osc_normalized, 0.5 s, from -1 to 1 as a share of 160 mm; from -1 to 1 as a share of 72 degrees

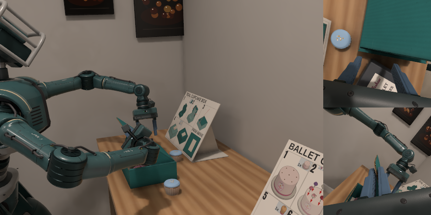R 451 -83 233, -17 98 13, 66 2 75, 7. L 573 136 137, 1 -31 -95, -100 -2 -1, 64. Base. Camera 304 -1184 557, 25 95 -21, 96 -26 -5

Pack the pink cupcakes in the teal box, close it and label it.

[0.000, 0.000, 0.000, 0.000, -0.011, 0.000, 0.93, 0.000, 0.000, 0.000, 0.000, 0.000, 0.000, -0.17, 0.000, 0.000, 0.000]
